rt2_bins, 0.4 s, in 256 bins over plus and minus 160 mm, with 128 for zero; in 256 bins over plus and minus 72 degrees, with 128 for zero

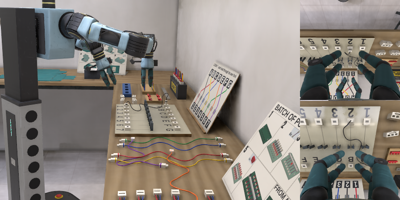R 445 -278 161, 0 0 -100, 62 78 0, 23, tips 19 -20 131, 19 20 131, -19 20 131, -19 -20 131. L 304 -160 161, 32 -26 -91, 63 78 0, 39, tips 18 28 131, 19 -27 131, -19 -28 131, -19 28 131. Base. Camera -784 -1591 509, 67 70 -24, 73 -69 3

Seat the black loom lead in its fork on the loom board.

0 149 153 74 132 132 134 201 128 128 128 128 128 128 128 128 128 128 128 128 128 128 128 128 128 128 165 128 128 128 128 128 128 128 128 128 128 128 128 128 128 128
